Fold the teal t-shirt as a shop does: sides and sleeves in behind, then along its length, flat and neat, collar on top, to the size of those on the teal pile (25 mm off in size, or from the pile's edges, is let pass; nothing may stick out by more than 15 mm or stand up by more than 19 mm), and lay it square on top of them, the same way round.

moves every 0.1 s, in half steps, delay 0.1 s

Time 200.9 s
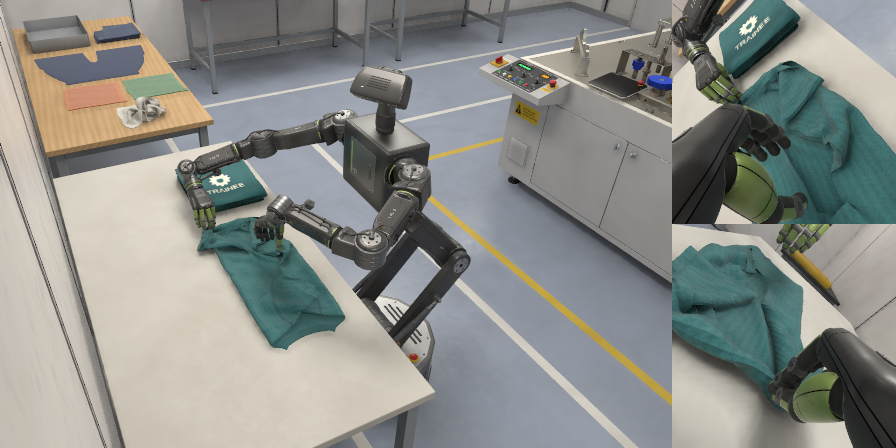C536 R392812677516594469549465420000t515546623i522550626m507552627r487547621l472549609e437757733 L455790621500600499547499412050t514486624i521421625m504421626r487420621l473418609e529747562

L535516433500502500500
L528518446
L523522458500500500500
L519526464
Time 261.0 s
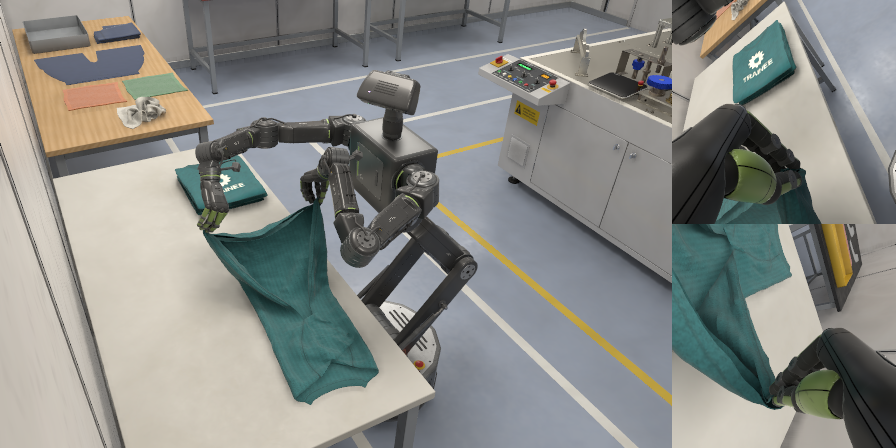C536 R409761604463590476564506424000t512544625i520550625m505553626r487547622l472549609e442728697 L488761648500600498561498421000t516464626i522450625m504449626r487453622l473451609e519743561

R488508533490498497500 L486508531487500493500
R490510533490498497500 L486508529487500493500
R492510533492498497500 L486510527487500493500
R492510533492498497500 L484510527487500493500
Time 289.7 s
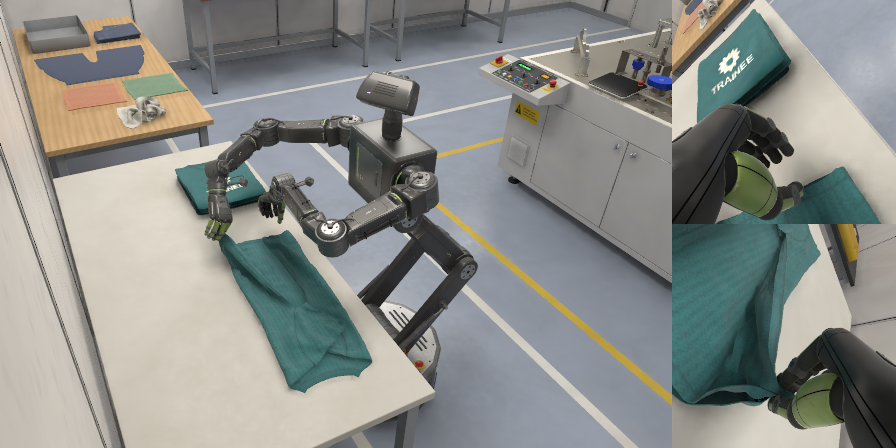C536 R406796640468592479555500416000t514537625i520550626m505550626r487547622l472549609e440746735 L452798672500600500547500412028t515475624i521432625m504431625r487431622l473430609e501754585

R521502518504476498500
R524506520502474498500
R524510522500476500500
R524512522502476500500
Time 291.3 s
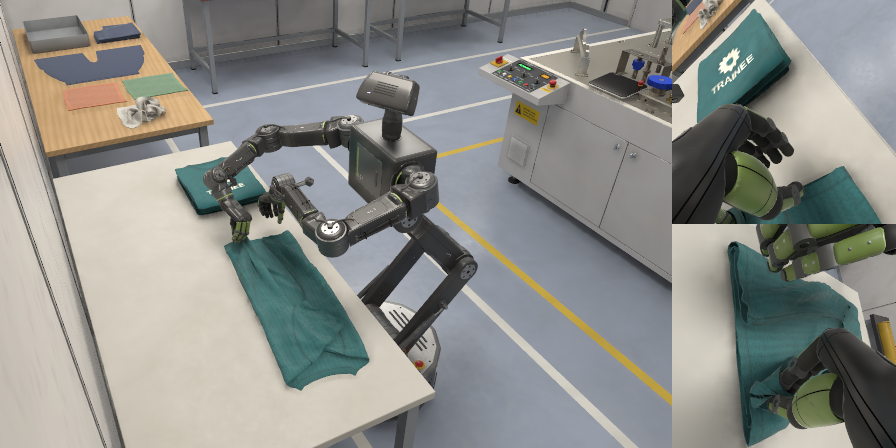C536 R421808653488594467594500465000t515537625i520550626m505550626r487547622l472549609e442753736 L452798672500600500547500412028t515475624i521432625m504431625r487431622l473430609e501754585

hold
hold
hold
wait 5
R500490496500506500500
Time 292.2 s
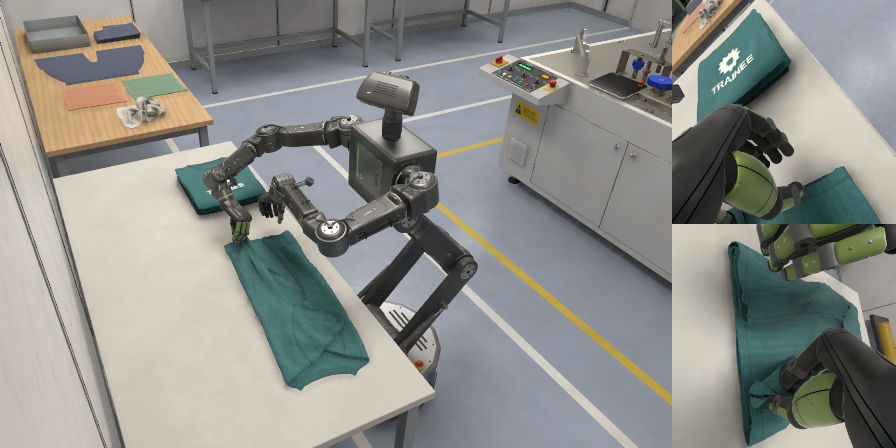C536 R421808653488594467594500465000t515537625i520550626m505550626r487547622l472549609e442753736 L452798672500600500547500412028t515475624i521432625m504431625r487431622l473430609e501754585

R497482492500512502500
R493474488498516502500
R489472485498522502500
R487472481498524502500
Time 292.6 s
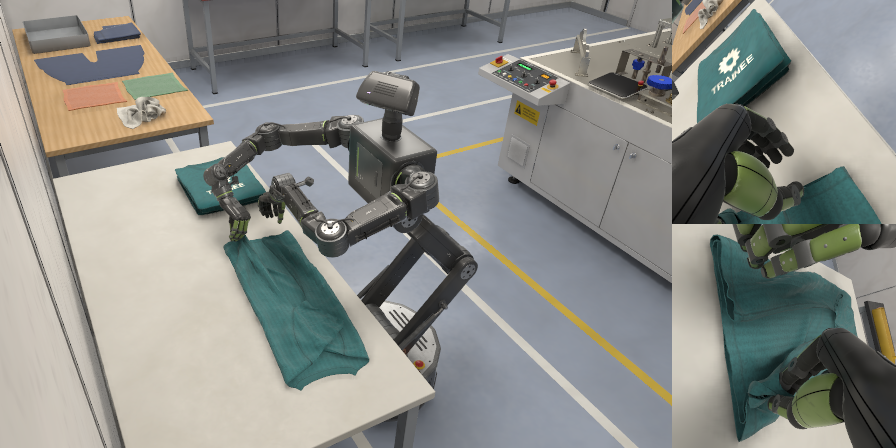C536 R419805652484593468590500456000t515537625i520550626m505550626r487547622l472549609e442752737 L452798672500600500547500412028t515475624i521432625m504431625r487431622l473430609e501754585

R487476481498526502500
R484480479496526502500
R480484477496524502500
R480486475498524500500
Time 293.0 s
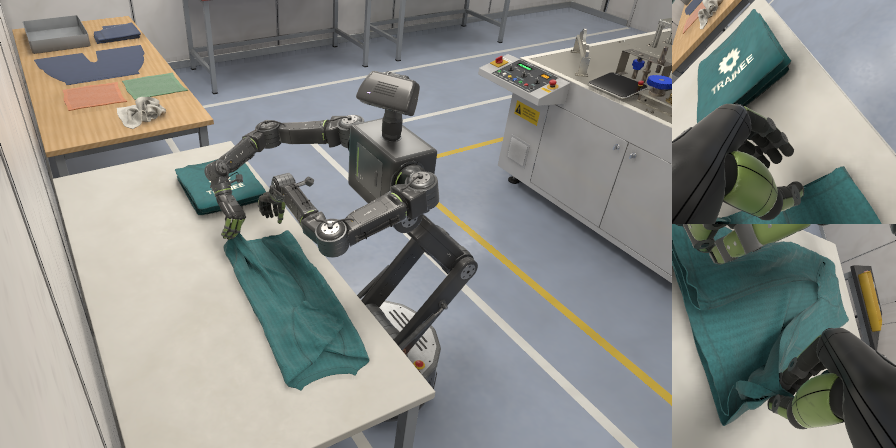C536 R415800647477593470579500439000t515537625i520550626m505550626r487547622l472549609e442750738 L452798672500600500547500412028t515475624i521432625m504431625r487431622l473430609e501754585

R478490476498524500500
R476494476498524502500
R476496476498524502500
R476502478498522502500
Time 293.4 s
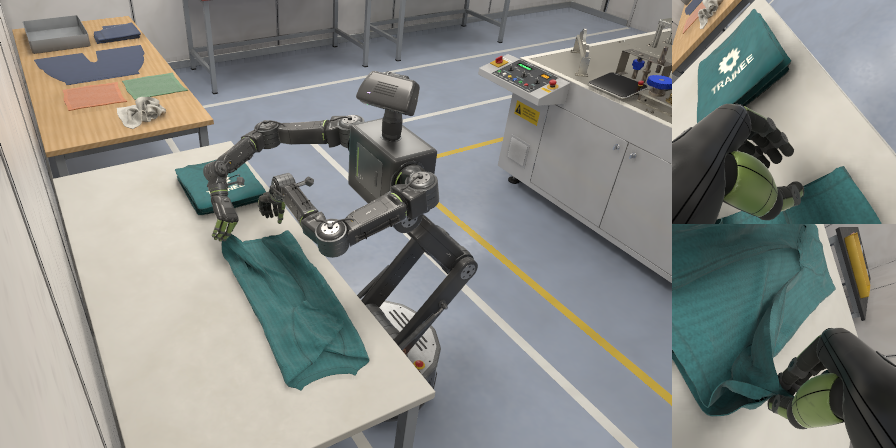C536 R409799642471592474567500426000t515537625i520550626m505550626r487547622l472549609e441749736 L452798672500600500547500412028t515475624i521432625m504431625r487431622l473430609e501754585

R476510478500518502500
R476516480500516502500
R476516480498514504500
R485514487498510502500
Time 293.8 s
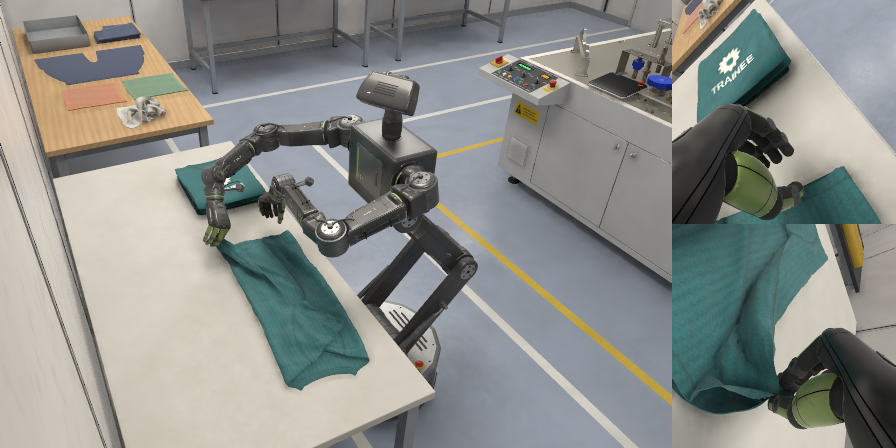C536 R403802637467592478556500417000t515537625i520550626m505550626r487547622l472549609e440749731 L452798672500600500547500412028t515475624i521432625m504431625r487431622l473430609e501754585

R494508494
R506502504500492502500
R515496513500482502500
R522494520500476500500
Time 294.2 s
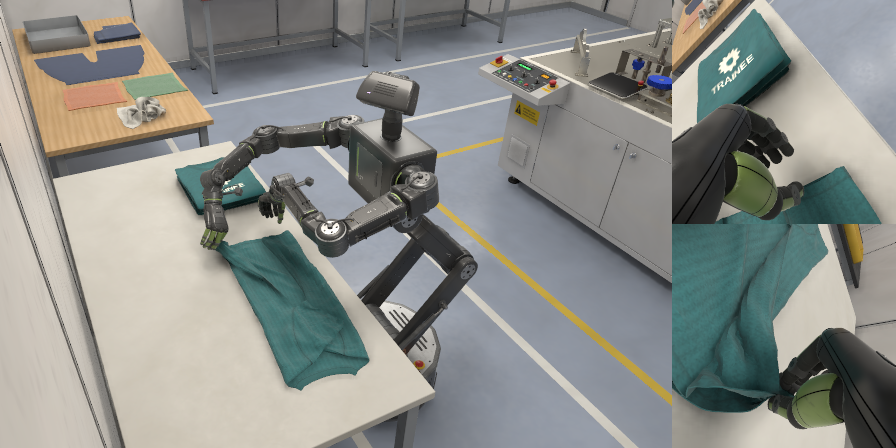C536 R402804637466591477557500418000t515537625i520550626m505550626r487547622l472549609e440751729 L452798672500600500547500412028t515475624i521432625m504431625r487431622l473430609e501754585

R526494522500474500500
R524496520500474502500
R519500519498476502500
R519504517498476500500
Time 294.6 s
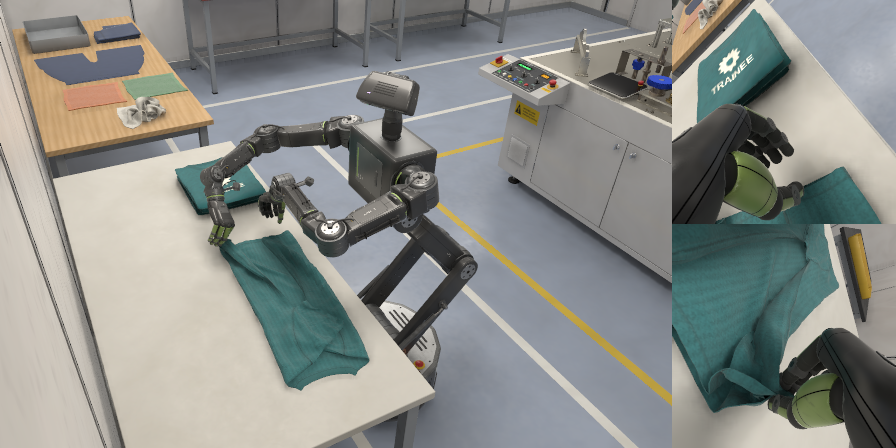C536 R406803641471591471572501430000t515537625i520550626m505550626r487547622l472549609e441751733 L452798672500600500547500411028t515475624i521432625m504431625r487431622l473430609e501754585

R519506517498474502500
R517508517498474502500
R517510517498476502500
R517512517496476502500
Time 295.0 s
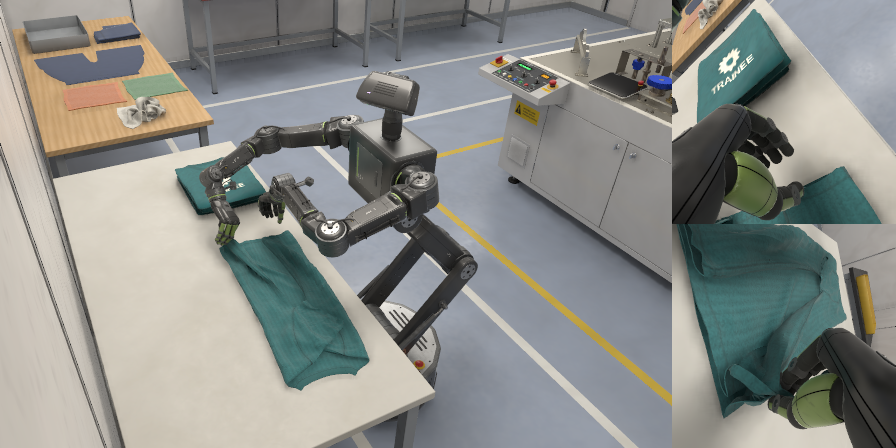C536 R410805645476590464584500445000t515537625i520550626m505550626r487547622l472549609e442753734 L452798672500600500547500412028t515475624i521432625m504431625r487431622l473430609e501754585

R517512517496476502500
R517514517496476502500
R517518515494476502500
R513516511494482502500
